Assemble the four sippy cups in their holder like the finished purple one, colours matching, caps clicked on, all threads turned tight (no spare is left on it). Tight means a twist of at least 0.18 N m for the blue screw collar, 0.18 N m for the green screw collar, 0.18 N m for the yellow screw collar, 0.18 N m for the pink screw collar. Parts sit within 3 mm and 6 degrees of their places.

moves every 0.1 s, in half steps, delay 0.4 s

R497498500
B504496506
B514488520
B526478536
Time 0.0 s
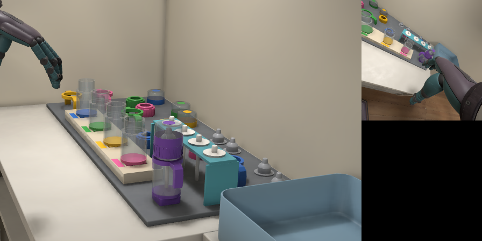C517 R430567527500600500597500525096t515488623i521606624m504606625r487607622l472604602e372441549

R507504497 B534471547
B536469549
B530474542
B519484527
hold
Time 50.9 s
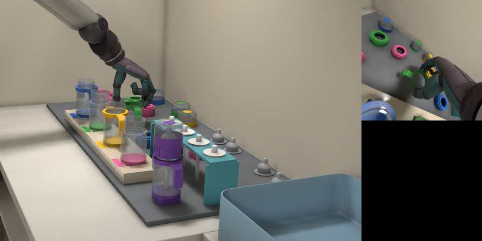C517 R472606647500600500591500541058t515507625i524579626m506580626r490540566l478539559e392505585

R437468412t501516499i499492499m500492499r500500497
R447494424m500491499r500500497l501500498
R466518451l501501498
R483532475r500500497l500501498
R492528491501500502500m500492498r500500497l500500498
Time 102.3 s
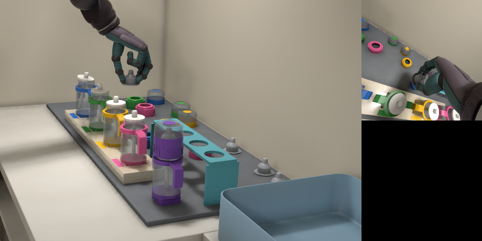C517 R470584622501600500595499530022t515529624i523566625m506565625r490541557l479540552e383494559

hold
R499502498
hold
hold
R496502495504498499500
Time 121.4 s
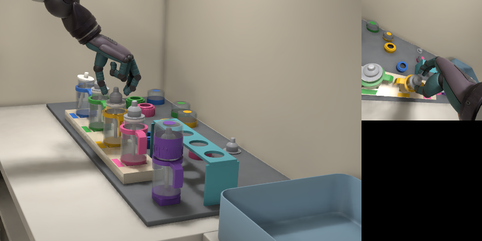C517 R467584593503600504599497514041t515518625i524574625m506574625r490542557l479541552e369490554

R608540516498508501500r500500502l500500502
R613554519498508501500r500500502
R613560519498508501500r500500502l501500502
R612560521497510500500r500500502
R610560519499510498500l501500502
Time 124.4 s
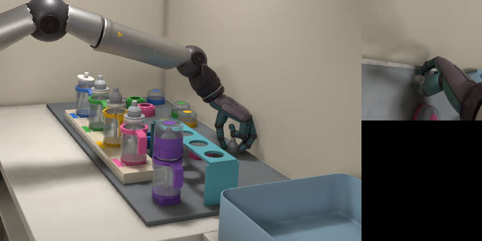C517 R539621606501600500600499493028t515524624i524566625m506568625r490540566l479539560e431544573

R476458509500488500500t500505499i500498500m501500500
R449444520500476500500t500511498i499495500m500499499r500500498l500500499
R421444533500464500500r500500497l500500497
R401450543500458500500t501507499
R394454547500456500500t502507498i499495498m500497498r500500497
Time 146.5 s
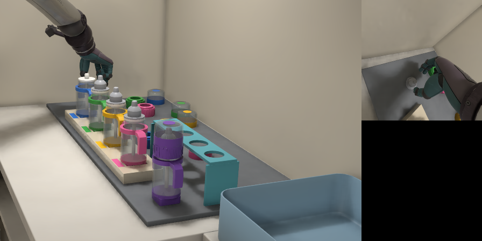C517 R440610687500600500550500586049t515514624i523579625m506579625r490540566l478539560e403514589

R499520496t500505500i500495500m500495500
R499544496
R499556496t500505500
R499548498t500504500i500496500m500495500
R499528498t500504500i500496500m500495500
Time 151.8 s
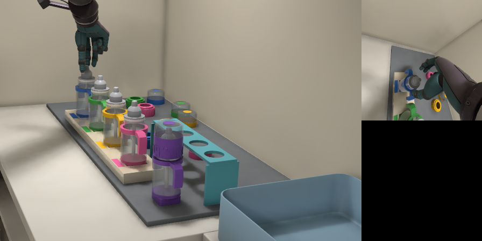C517 R441582651500600500512500599071t516503625i524589626m506589625r490541561l478540554e408508544

R560540598r500500502l501499502
R561544602r500500502
R563548601
R562552599
R559562593
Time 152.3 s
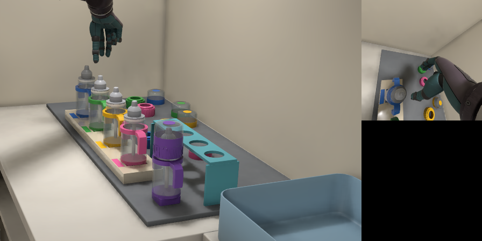C517 R450580665500600500512500599080t515499625i524594625m506594626r490541564l478539559e414513555

R556574589
R547584575
R537590555
R525582534
R514568517
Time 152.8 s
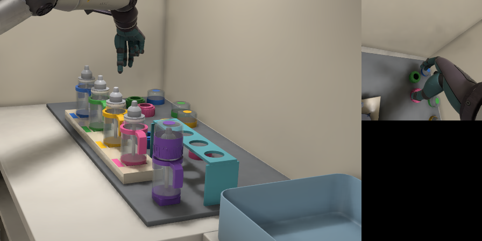C517 R464593688499600500512500599079t516500625i524594625m506594626r490541566l479539560e423531579

R505544506
R500522500
hold
hold
R500496497
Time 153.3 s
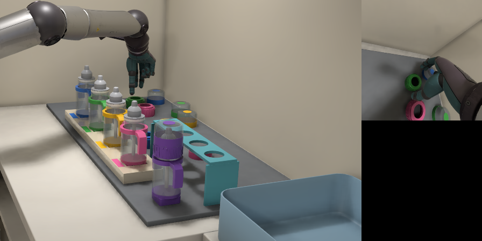C517 R471611698500600500512500599079t516500625i524594625m506594626r490541566l479539560e424550595

hold
R500506497t499503500i500495500m500495500
R499526498
R500540497t500503500i500495500e508528501
R500544497t500503500i500495500m500495500
R499532496t500503500i500495500m500495500
R497516497t500503500i500495500m500495500
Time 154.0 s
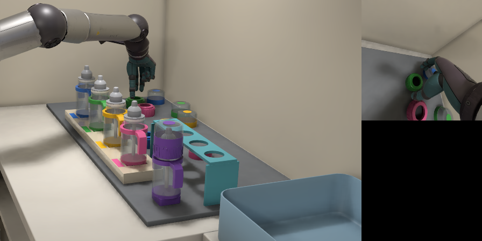C517 R471613698500600500512500599078t515500625i524593625m506593626r490541566l479539560e425551595

Rt500503500i500495500m500495500
Rt500503500i500495500m500495500
Rt500503500i500495500m500495500
Rt500503500i500495500m500495500
R499484496500496500500t500503500i500495500m500495500
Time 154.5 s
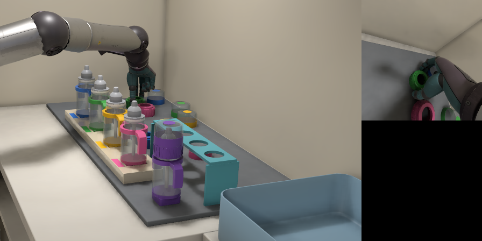C517 R471621698500600500512500599065t515505625i523585625m506585626r490541566l479539560e426556595

R498460494500488500500t500504500i500495500m500495500
R495436481500478500500t500499500i500499500m500499500
R490422465500466500500t500507500i500498500m500497499r500500499l500500499
R487422446500458500500t501514499i500495499m500495498r500500497l500500497
R485426433500454500500t501519499i499492499m500492498l501500497
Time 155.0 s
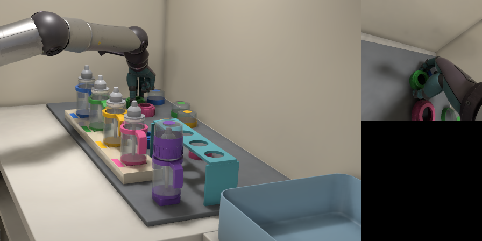C517 R471621698500600500512500599055t515508625i524578625m506578626r490541566l479539560e426556595

R481436423500454500500t501518498m500492498r500500497
R481442415500454500500t501519498i499490499m500490498r500500497l501501497
R478448412501454502500
R479452409500452503500r500500497
R477454408500452503500i499490498r500501497l500500498e513490449
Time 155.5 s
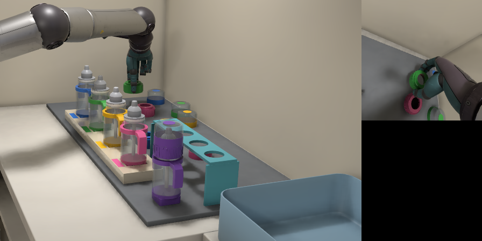C517 R469605690501600500486500599053t515509625i524577625m506577625r490540564l479539557e428550589

R477456408498452501500
R477458408498454501500r500501497l500500498
R477458408498454501500
R477458408498454501500
R477458408498454501500r500501499l500501499
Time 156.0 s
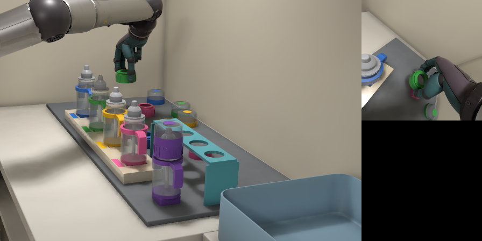C517 R465594671500600501451500587052t515510625i524576626m506576625r490541560l479540554e431544576

R477458408498454501500
R477456408498454501500
R477458408498452501500
R477458408498452501500
R479466409498454501500e496490460
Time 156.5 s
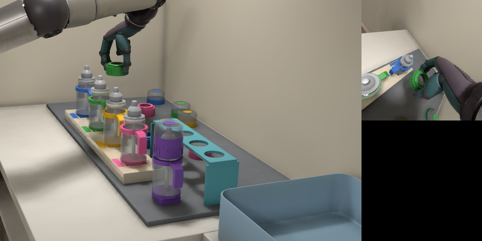C517 R460585651501600500424500565052t515509625i524576625m506576625r490542557l479540552e431540565

R480476414500458500500
R483504431498466501500
R489538458498478501500
R495562481
R498562494
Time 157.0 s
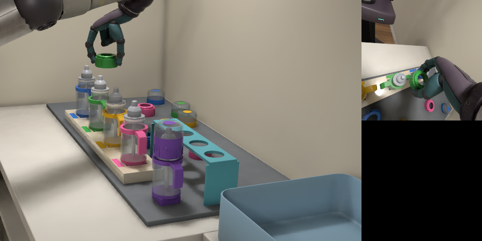C517 R455575631500600500406500533052t515509625i524576625m506576625r490542557l478541551e430535556

R499544498
R497522500
hold
hold
hold
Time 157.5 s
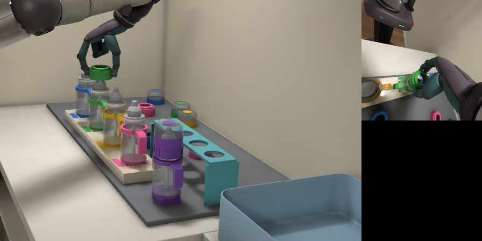C517 R453583622500600500401500517052t515509625i524576625m506576625r490542557l478541551e431537549

R498502501
R498508501
R498520501
R497530500
R499530498
R499524498500504500500
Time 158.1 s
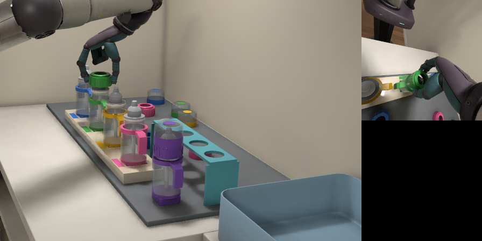C517 R453586622500600500401500517052t515509625i524576625m506576625r490542557l478541551e431538549

R499514498502526499500
R499506498502552499500
R500500500502584499500e479476422
R501502502500608500500
R501500502501622502500
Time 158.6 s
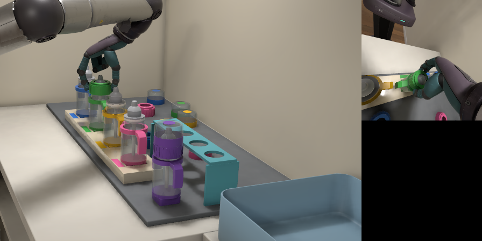C517 R453592622500600500402500518052t515510625i524576625m506576625r490542557l478541551e432540548

R503500500501626502500
R502500499502626499500
R502500499502626499500
R502502499502624499500
R502502499502622499500
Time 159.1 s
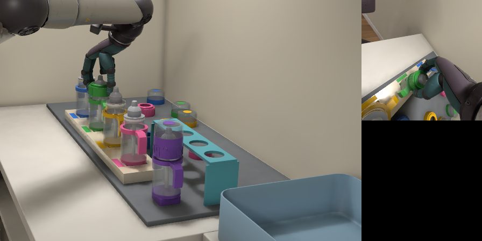C517 R453592622500600499431501573052t515509625i524576625m507576625r490542557l478541551e426533532

R500502497502612499500
R500502497500602500500
R500502497500592500500
R500502497499580498500t503519498r499501499l500501499e407452608
R499500496500572497500
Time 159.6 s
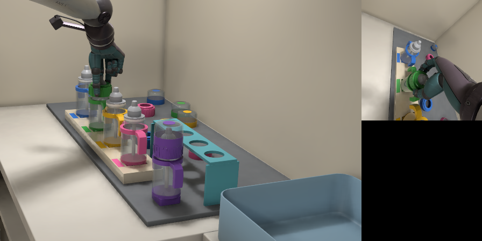C517 R454593623500600500521501598052t515509625i524576625m507576625r490542557l478541551e403508529

R499500496500568497500
R497500497500572500500
R497500497500578500500
R499500496499584498500
R499500496499594498500e502508557
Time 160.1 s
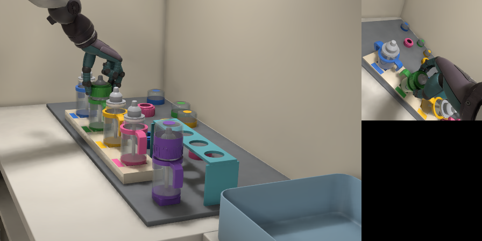C517 R455593622500600500579500561052t515509624i524575625m506576625r490543556l478542551e381493553

R499500496499608498500
R499500496499620498500
R497500497497624500500
R496500498497626500500
R496500498498626501500
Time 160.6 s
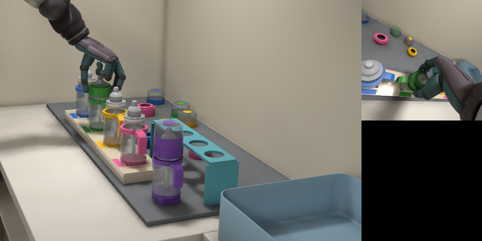C517 R455593622499600501600501504052t515509624i524576625m506576625r490543556l478542551e373492567

R496500498498626501500t504520498
R494500499498624501500e563562565
R494500499498614501500
R494500499498596501500
R497500500500566500500
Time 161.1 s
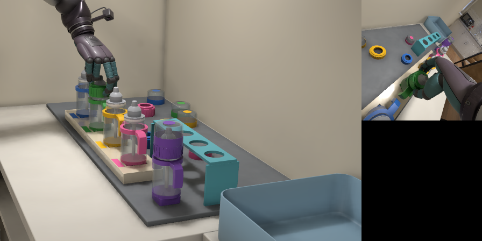C517 R454593621500600501561501421052t514509624i524575625m506576625r490543556l478542551e382499584

R497500500500536500500
hold
hold
hold
R500500500501498502500t502514499i499493499m500494498
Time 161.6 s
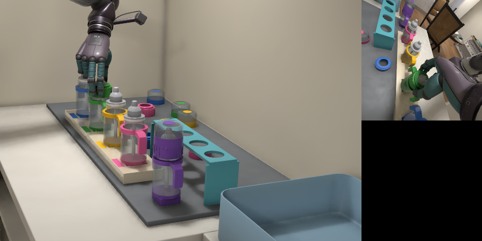C517 R454593621501600500485500401052t515509624i524576625m506576625r490543556l478542551e393510594

Rt501504500i500498500m500498500
Rt500499500i500501500m500501500
R499500498500494500500t500496500i500503500m500503500
R499500498500472500500t500495500i500506500m500506500
R499498498500446500500t500492500i500512500m500513500r500499502l500499501
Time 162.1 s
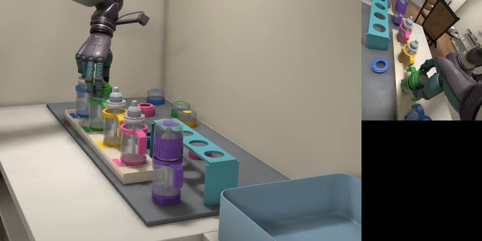C517 R454593621500600500480500402052t516509624i524576625m506576625r490543556l478542551e394511595

R500496497500414500500t499497500i500510500m500510500r500498506l501498505
R502496496500392500500t499501500i500505500m500506500r500498505l500498504
R502498499500380500500r500500505l501498506
R502498499499376498500m500499500r500499505e450446428
R501498502499376498500l501500504
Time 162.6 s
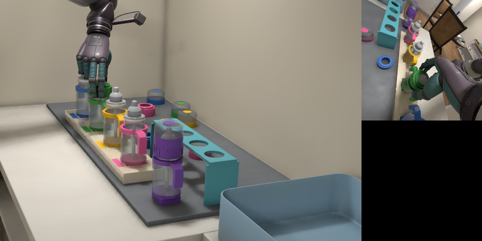C517 R454593621500600500501500400069t516503625i524586626m506586626r490542557l478541551e391509594

R500498500500376500500l501500502
R498498501500374500500r500500502
R500498500502378499500l500500501
R499498498502390499500
R499498498502406499500
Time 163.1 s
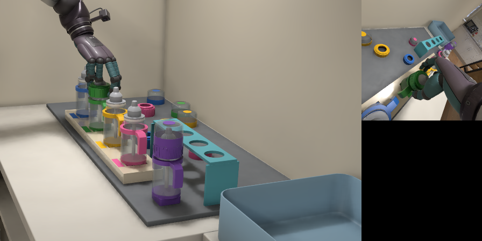C517 R455593621500600500581500442069t515505624i524588625m506589626r490540565l479539558e380498580

R499498498502416499500
R500498500503424500500
R502498499503428500500
R502498499502430499500
R499498498500426500500e575528401
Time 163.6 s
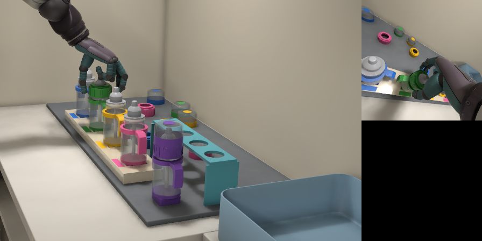C517 R454593622500600499597501524069t515505624i524588625m506588626r490540566l478539560e374492565

R499498498501418502500
R499496498501410502500
R499494498503398500500
R497494500503386500500
R497496497503378500500
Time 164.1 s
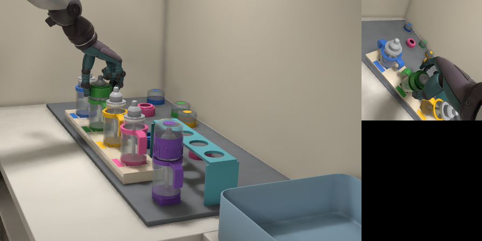C517 R454594623500600498568501573069t515505624i524588625m506588626r490540566l478539560e383494550

R497498497501376502500
R495500497501376502500
R493502498498374501500
R495504497498374501500
R495504497498374501500
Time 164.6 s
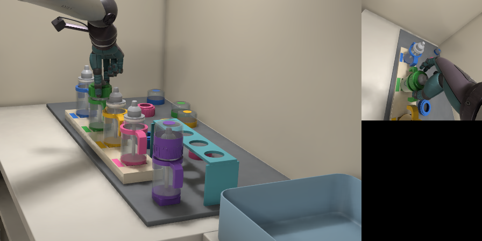C517 R454593623501600500490500600069t515505624i524588625m506588626r490540566l478539560e409515526

R495502497497386503500
R496500498496404501500
R496500498497436500500e519526565
R496500498497466500500
hold
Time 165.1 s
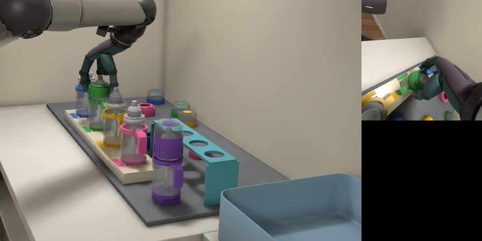C517 R453593622501600502413500548069t515505624i524588625m506588626r490540566l478539560e429536536

hold
hold
hold
R497500500500504500500t500502500i500498500m500498500
R497500500500508500500t500505500i500495500m500495500
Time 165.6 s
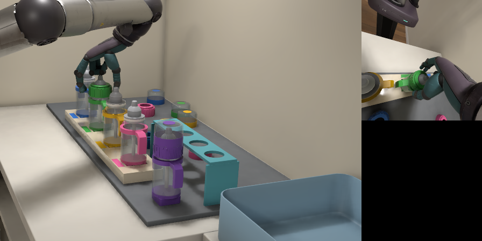C517 R453593622500600501401500513069t515505624i524588625m506588626r490540566l478539560e433541548

R499498498
Rt500504500i500495500m500495500
R499498498t500499500i500495500m500495500
Ri500495500m500495500
Ri500495500m500494500
R499498498500506500500i500495500m500494500
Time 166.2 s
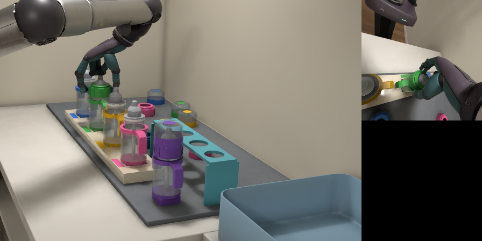C517 R453593622500600500401500516062t515507624i524584625m506585626r490540566l478539560e433541548

R499498498500528500500i500495500m500494500
R500500500500556500500i500495500m500499500
R500500500499588498500t501507500i499497500m500497499r500500499l501500499
R503500500502610499500t501514500i499495499m500494498r500500497l501500497e460454406
R503498500502624499500t501519498i498492498m500491497
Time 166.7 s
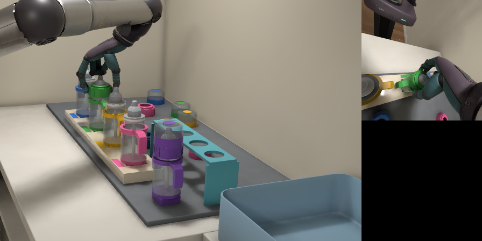C517 R453593622500600500401500517056t515506624i524578625m506577626r490540566l478539560e433541548

R503498500502630499500r500500497
R503498500502630499500t501518498i499490498m500489497r500500497l501500497
R502498499502630499500
R502498499502630499500r500500497
R500500497502628499500r500501497l500500498
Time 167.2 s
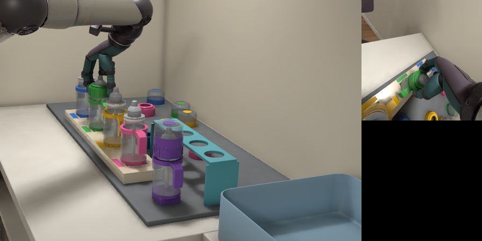C517 R453593622500600499433501574052t515509625i524576625m506576626r490540564l479539557e426533532

R500500497502614499500
R500500497502596499500
R501498494502586499500r500501497l500501498e401438610
R499498496500578497500
R499498496500572497500
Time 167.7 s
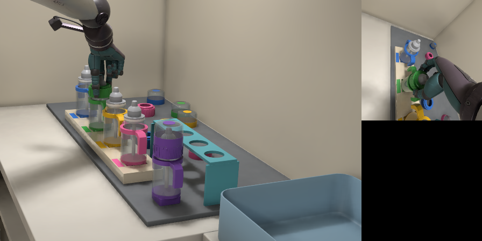C517 R454594623500600499526501596052t514509624i524575625m507575625r490540560l479539554e402507531

R497498497499568498500
R499498496500568500500m499490498r500501499l500501499
R499498496500576500500e471500557
R499496496499586498500
R499496496499596498500
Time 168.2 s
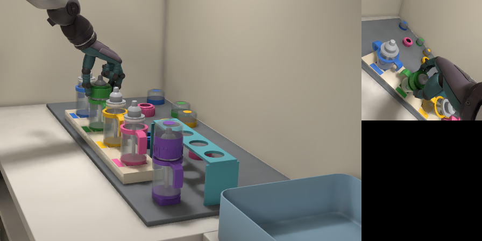C517 R455594622500600500581500559052t514509624i524575625m507575625r490541557l479540552e380492554

R498498494499610498500
R496498495499620498500
R496498495499628498500
R495498497497630500500
R495498497497630500500
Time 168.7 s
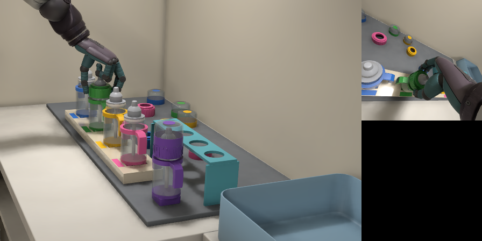C517 R455594622499600501600501501052t514509624i524575625m506576626r490542556l478541551e374492568

R494498499498624501500e558556572
R494498499500608500500
R494496499500584500500
R496496501498548501500
R497496500
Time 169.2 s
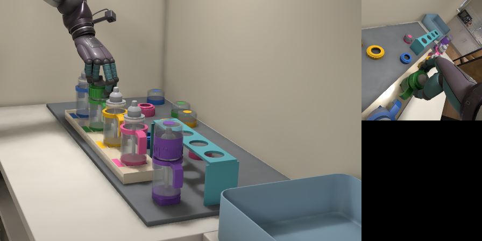C517 R454594621500600501558500418052t514509624i524575625m506575626r490542556l478541551e382500585

R497496500500506500500
hold
hold
hold
R498496501500498500500t501512499i499494499m500493498
